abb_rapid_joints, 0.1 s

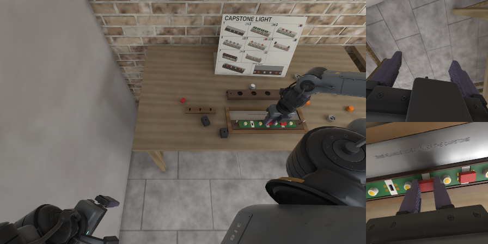R joints 74 127 -114 117 -53 -8 -53, 81 -592 876, 0 -1 -100, -78 -62 1, 27. L joints 140 21 -132 134 -45 21 -155, 340 121 1077, 0 0 -100, 20 -98 0, 94. Torso joints 454. Base. Head -52 63. Camera 199 -50 1568, 28 -36 -89, -79 -62 0
T_ROB_R: MoveAbsJ [74.2,127.0,-113.6,117.3,-53.3,-7.5,-52.7], vmax, fine, tool0;
T_ROB_R: g_MoveTo 26.7;
T_ROB_L: MoveAbsJ [140.4,21.2,-132.0,134.2,-44.9,21.3,-154.7], vmax, fine, tool0;
T_ROB_L: g_MoveTo 94.0;
Set_torso [454.4];
Set_base [0.0,0.0,0.0];
Set_head [-51.9,63.0];

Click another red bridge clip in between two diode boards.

T_ROB_R: MoveAbsJ [74.2,127.2,-113.7,117.6,-53.2,-7.7,-52.6], vmax, fine, tool0;
T_ROB_R: g_MoveTo 0.0;
Set_base [0.0,0.2,0.0];
Set_head [-51.8,63.0];
